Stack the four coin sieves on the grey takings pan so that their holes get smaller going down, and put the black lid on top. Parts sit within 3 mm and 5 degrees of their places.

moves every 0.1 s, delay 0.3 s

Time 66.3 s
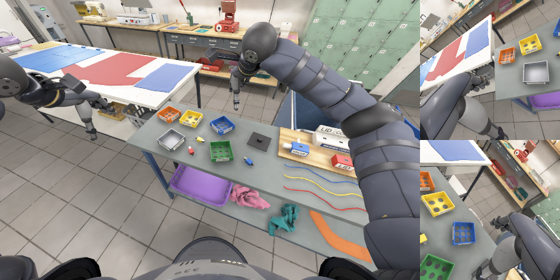C548 R523569365500600500499500600096t515488623i521606624m504606625r487607622l472604602e592552311 L418572332500600500501500400096t515512623i521394624m504394625r487393622l472396602e368566260

hold
Lt500501499i500498499
Lt500508497i500491496m500495498r500498499
Lt499515492i500484491m500490494r500492495l499495497
Lt500520487i500479485m500482487r500485490l499489492
Lt501516487i500484488m500482486r500483488l498483485
Lt500509491i500490490r500489492l499487488
Lm500494495r500492494
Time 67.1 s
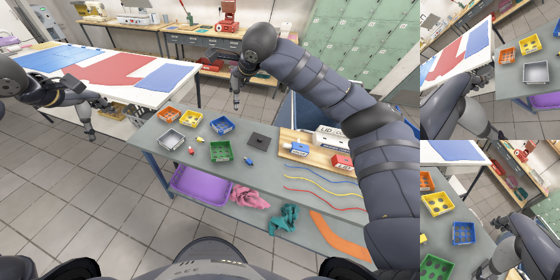C548 R523569365500600500499500600096t515488623i521606624m504606625r487607622l472604602e592552311 L418572332500600500501500400096t515523618i521384620m504386621r487388618l471393600e368566260

Lt500501498r500494495l499496495
Ll499497496
B500500494
B500500479
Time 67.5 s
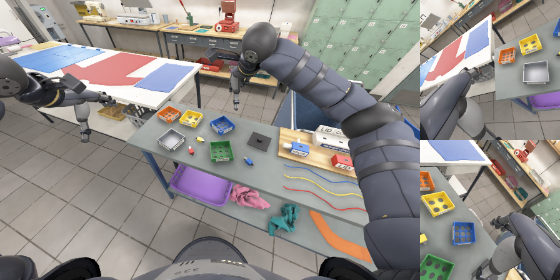C548 R523569365500600500499500600096t515488623i521606624m504606625r487607622l472604602e592552311 L418572332500600500501500400096t515536607i521370608m504370609r487372607l470378587e368566260

R501500500 L501500500 B500500461
R503500500 L503500501 B500500452
R504500500 B500500458
L501499500 B500500474
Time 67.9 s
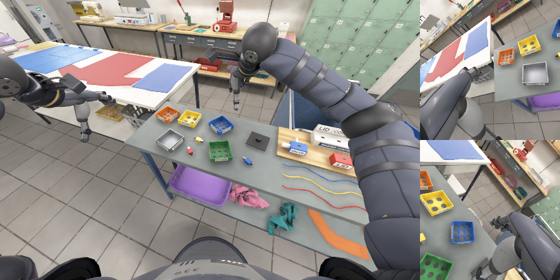C548 R523569365500600500499500600096t515488623i521606624m504606625r487607622l472604602e595552310 L418572332500600500501500400096t515536606i521370607m504370608r487369604l469375583e370566263

hold
R495499499 L496500498
hold
L500500500
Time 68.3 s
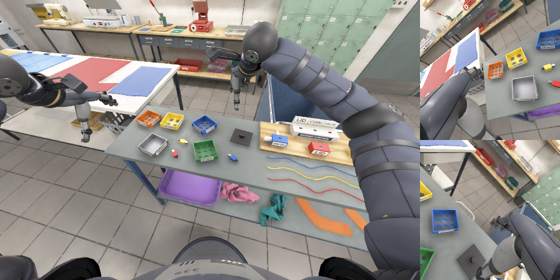C548 R523570365500600500499500600096t515488623i521606624m504606625r487607622l472604602e592552311 L418571332500600500501500400096t515536606i521370607m504370608r487369604l469375583e368566261

hold
hold
hold
hold
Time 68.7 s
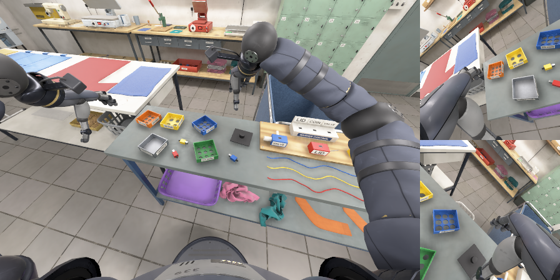C548 R523569365500600500499500600096t515488623i521606624m504606625r487607622l472604602e593552311 L418572332500600500501500400096t515536606i521370607m504370608r487369604l469375583e368566260

R502508505500498500500 L510505502500499500500t500493507i500510508m500508507r500509507l502507508
R505517512500496500500 L523510504t500488510i500514511m500512510r500512510l503510511
R509527520500493500500 L536516507500498500500i500514510m500512509r500512510
R510533524500491500500 L544521508500497500500t500492505i500507504m500512508r500512508l501509508
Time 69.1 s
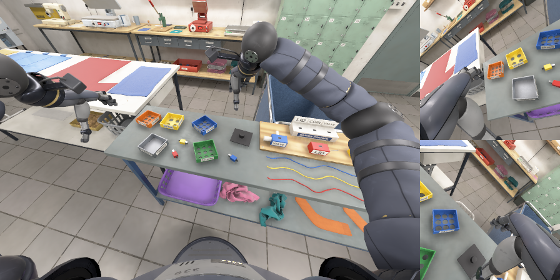C548 R523570365500600500499500600096t515488623i521606624m504606625r487607622l472604602e593553311 L418572332500600500501500400096t515536606i521370608m504370609r487369605l469375583e369567262

R510535525500491500500 L548523509500496500500t500495503i500506504m500505503r500506504l500504504e525514538
R509533523500491500500 L548522508500496500500t500496503m500504503r500505503l500505504e525507536
R507526518501494500500 L547522508500496500500t500496502r500502501e525501534
R505518513 L548523508500496500500t500498502i500502501m500501500e527499534
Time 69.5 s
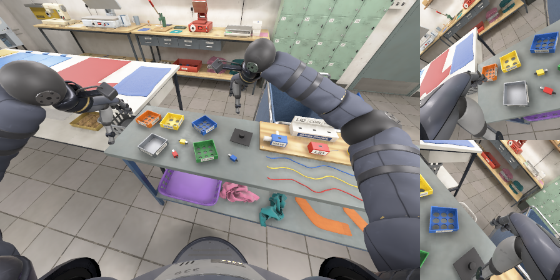C548 R526582374500600500488500599096t515488623i521606624m504606625r487607622l472604602e595559309 L434579335500600500505500400096t515523617i521385619m504386621r487385617l472387596e378573276

R503509507500499500500 L548523508500496500500t500500499i500504501m500503501e529499533
L547522508501496500500t500504498i500501500m500501501e532497532
L547522508501496500500t500497501m500499500e536501530
L548523508500496500500t500497502m500499500l499497498e539502528
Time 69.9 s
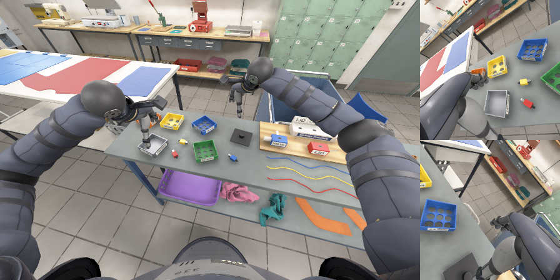C548 R529592381501600500481500598096t515488623i521606624m504606625r487607622l472604602e596563309 L455589339500600500511500401096t515519620i521389622m504388622r487388619l472392600e389574291

L548523508500496499500e540501525
L547523508500496499500i500499500l500498499e543503522
L545525508500496500500
L540527507501497500500l500501501
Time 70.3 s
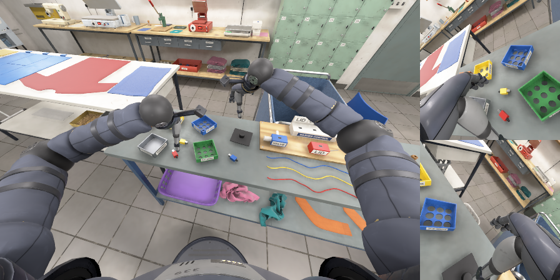C548 R529592381500600500480500598096t515488623i521606624m504606625r487607622l472604602e596563309 L475599343500600500517500402096t515517620i521390622m504388623r487388619l472391599e406574304

L527525504
L515520502500499499500
L505512501
hold
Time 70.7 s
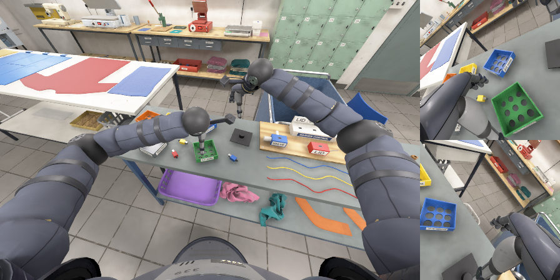C548 R529592381500600500480500598096t515488623i521606624m504606625r487607622l472604602e595563309 L493610346500600500522500403096t515517621i521389622m504388623r487388619l472390599e421579309

hold
hold
L501509500
L501518500t500497501i500505502m500505502r500503502l500504503
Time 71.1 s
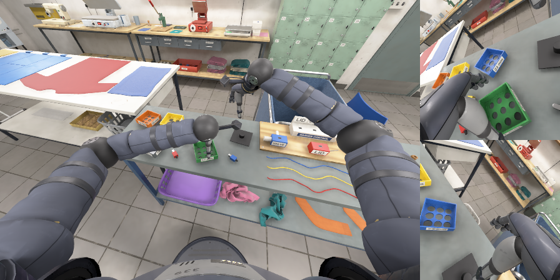C548 R529592381500600500480500598096t515488623i521606624m504606625r487607622l472604602e596563309 L496615347500600500523500403096t515517621i521389622m504388623r487388619l472391599e423580309

L500520499t500496501i500504501m500502500r500504503
L500516500t500491502i500506502m500502500r500507502l500505503
L500510500t500495502i500506502m500506501r500506501l501505503
Lt500494502i500508502m500510502r500504500l500503502
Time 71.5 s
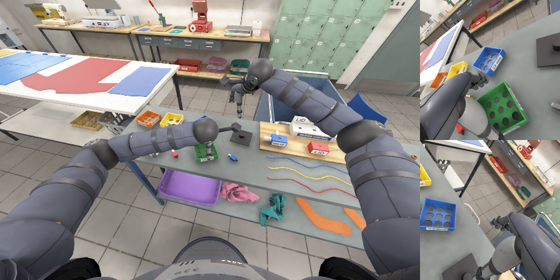C548 R529592381500600500480500598096t515488623i521606624m504606625r487607622l472604602e595563309 L496618347500600500523500403096t515516621i521390622m504390623r488389619l472392600e423582308

L500501500t500495501i500507501r500506500l500505503
Lt499500500i500503501m500502501r500507500e500497501
L500501500t500497501i500506502m500501501r500507500l501505502
Lt500489502i500509502m500503500r500502501
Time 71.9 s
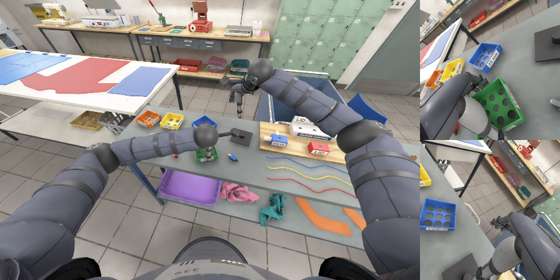C548 R529592381500600500480500598096t515488623i521606624m504606625r487607622l472604602e596563309 L496623347500600500523500403095t515509623i521399625m504399625r488397621l472399604e423585307

L500502499t501487502i500507501r500502501
L500501499t500483504i500512500m500508500l500503501
L499496500t500485504r500501500l500505502
L499488500t500488503i500510500m500506500
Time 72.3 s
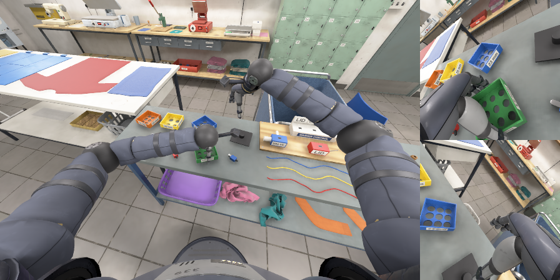C548 R529592381500600500480500598096t515488623i521606624m504606625r487607622l472604602e596563309 L496623347501600500523500403093t515509623i521401625m504401625r488401622l473404606e422584307

L500476500t500488503i500508501m500504500
L501470500t500480504i500510501m500505500
L501478500t500475504i500513501m500507500r500501500
Lt500475504
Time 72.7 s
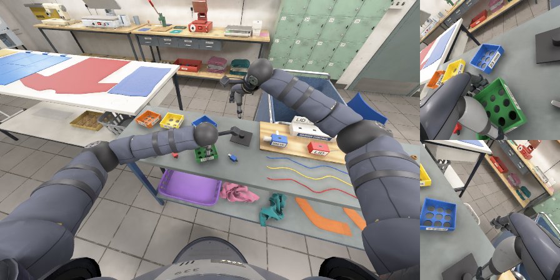C548 R529592381500600500480501598096t515488623i521606624m504606625r487607622l472604602e596563309 L496618347500600500523500403093t515511623i521403625m504403625r488402622l473409608e423582308

Lt500480504i500512502m500507500
Lt500483503i500511501m500506500
L498499500t500486503i500510501r500501500
L489495501500503501500
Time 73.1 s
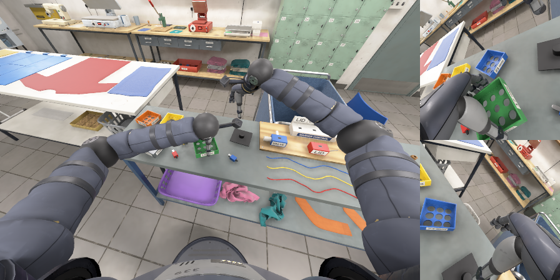C548 R529592381500600500480500598096t515488623i521606624m504606625r487607622l472604602e595563309 L496613347500600500523500403093t515510624i521402625m504402625r488401622l473409608e423580309

L476491503500507501500t500481503i500511501e472491494
L462487505500512500500t500476504i499513501m500507500r500501500e456487487
L453485506499516501500r500502500e446484480
L450486506499518501500t499480504e445484474
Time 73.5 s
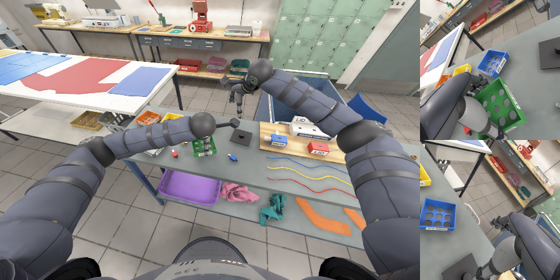C548 R529592381500600500480500598096t515488623i521606624m504606625r487607622l472604602e595563309 L491611347499600500518500402093t515510624i521403624m504402625r488402621l473409608e417578308

L450489506499518501500t499484503i500511501m500506500e448486469
L450495506499518501500t499485503i500510501r500501500e453489465
L450499506499519501500t499486503m500505500e457489462
L449503507499519501500
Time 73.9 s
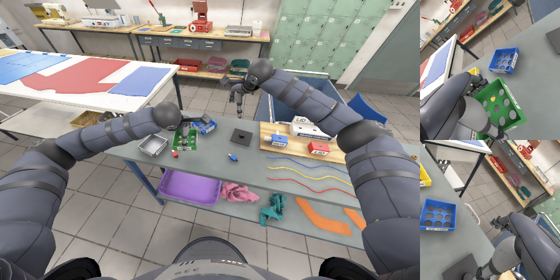C548 R529592381500600500480500598096t515488623i521606624m504606625r487607622l472604602e596563309 L471605350498600499493499400093t515510624i521403624m504402625r487402621l473409608e395571297

L449505507499518501500t500478504i500512502m500506501r501502500
L452510506499516501500t500476504i500513501m500507500
L458514506500514501500t500476504
L471517504500509501500t500479503i500513501m500507500
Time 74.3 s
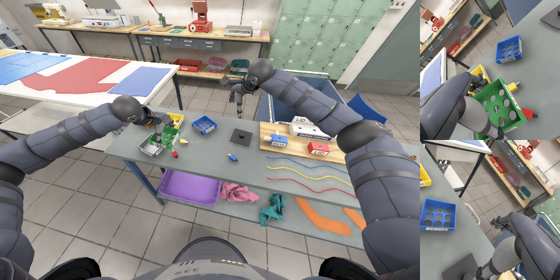C548 R529592381500600500480500598096t515488623i521606624m504606625r487607622l472604602e596563309 L449607352496600498466497406093t515510624i521403624m504402625r488402621l473409608e379568281

L485516502t500482504i500511502
L495510500t500481504i500512502r500502501
Lt500477504i499513501
Lt500481504i499512501
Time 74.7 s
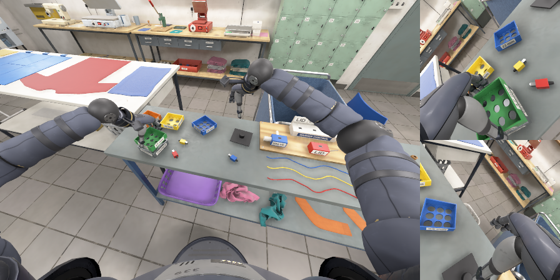C548 R529592381500600500480500598096t515488623i521606624m504606625r487607622l472604602e596563309 L436613354495600498453496412093t515510624i521403625m504402625r488402621l473409608e374567273

Lt500482503i500511501m500506500r500501500
Lt500484503r499500500
L501501501500500499500t500485503i500510501
L501501502t500478504i500513501m500507500r500501500
